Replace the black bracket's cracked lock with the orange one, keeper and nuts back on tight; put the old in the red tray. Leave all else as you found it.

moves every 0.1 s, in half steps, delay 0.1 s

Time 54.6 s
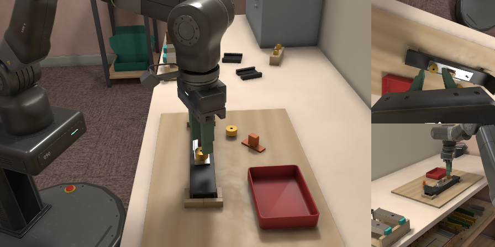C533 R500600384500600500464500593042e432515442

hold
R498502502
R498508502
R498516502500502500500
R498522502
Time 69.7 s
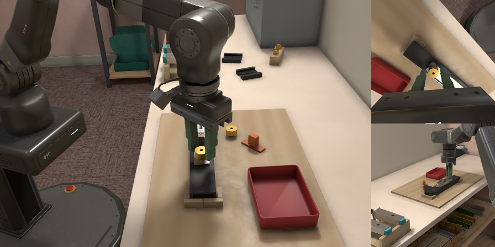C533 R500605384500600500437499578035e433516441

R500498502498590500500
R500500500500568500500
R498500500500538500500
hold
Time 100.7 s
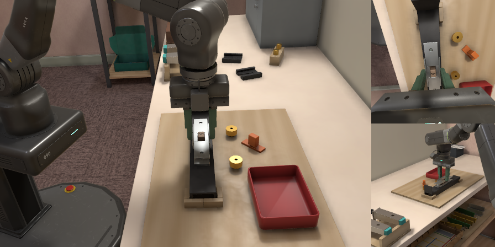C533 R500604398500600500600500498034e430511449

R446484502
R434504501
R436524501
R452544501
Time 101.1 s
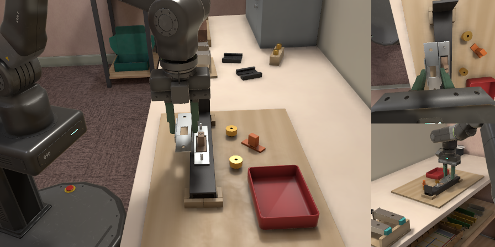C533 R490602398500600500600500498034e423505451

R472558501
R486558502
R492546501
R496528500
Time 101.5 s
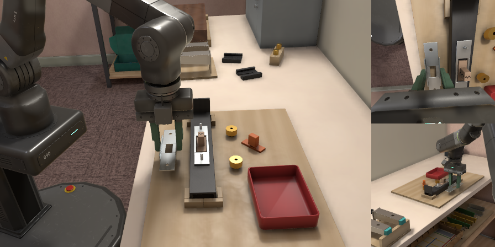C533 R483613398500600500600500498034e423505449

R496514502
R498504502
hold
hold
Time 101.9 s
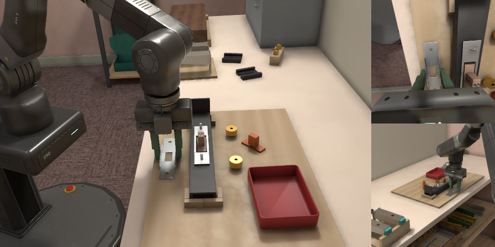C533 R482617398500600500600500498034e424507448

R500500500500500500513
hold
hold
hold
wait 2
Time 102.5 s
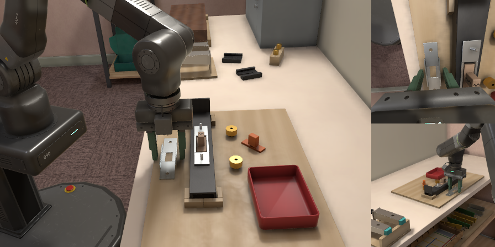C533 R482618398500600500600500498047e424507448

R498494502
R498486502
R500476502500506498500
R502466500500518496500
R504462500499532492500
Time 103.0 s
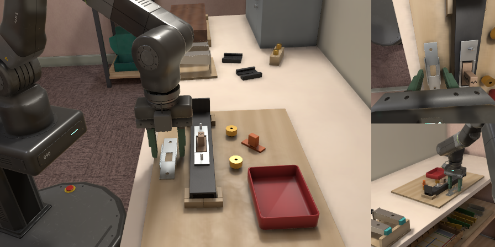C533 R482615398500600500600500496047e423506449

R506462501501546488500
R508464501504556485500
R510466501506560485500
R514470500506562483500
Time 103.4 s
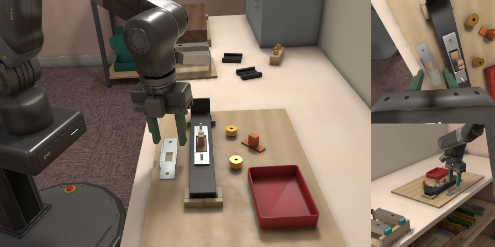C533 R484607398509600500593492464047e418502451

R518474502508562483500
R522480502512560485500
R530486501514560484500
R534492500514560484500
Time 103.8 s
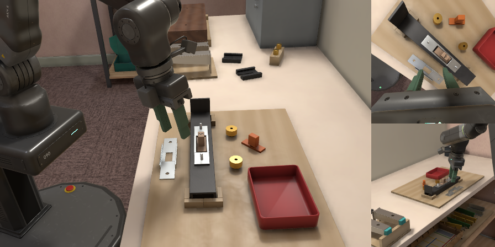C533 R488602398521598500565486425047e414500452

R536494502516560484500
R536492502516558484500
R534494502516554484500
R526496501517544486500
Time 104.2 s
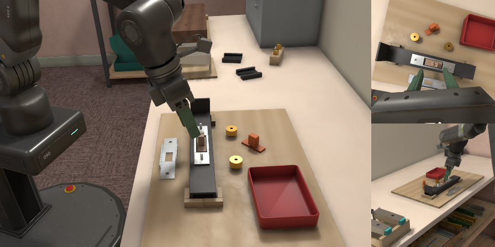C533 R496600398532595499523491403047e415501452

R516496500513530491500
R508496501508516495500
R502498502502506498500
hold
